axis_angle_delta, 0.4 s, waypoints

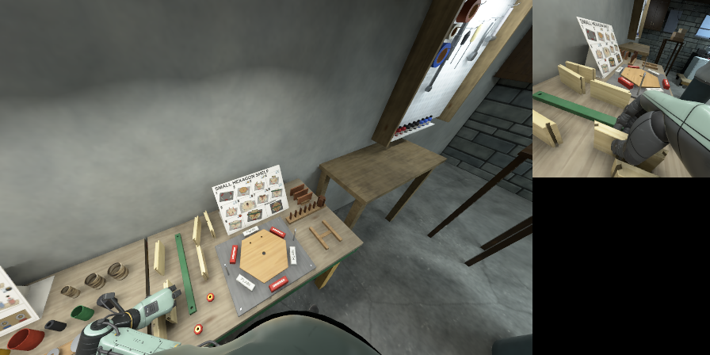R 109 509 76, 23 33 -91, 82 -57 0, 12, tips 20 40 148, 30 71 149, 8 71 149, -13 48 75. Base. Head 28 42. Camera 104 39 939, 66 34 -67, 46 -89 0

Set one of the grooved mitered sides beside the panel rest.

position: 2.5 -1.3 4.4; rotation: 0.02 0.03 1.00 1.5; gripper: 0.0; thumb: 0.3 2.5 -0.9; index: -0.2 -1.3 -0.4; middle: 0.0 -1.2 -0.5; ring: 0.0 0.1 -0.4
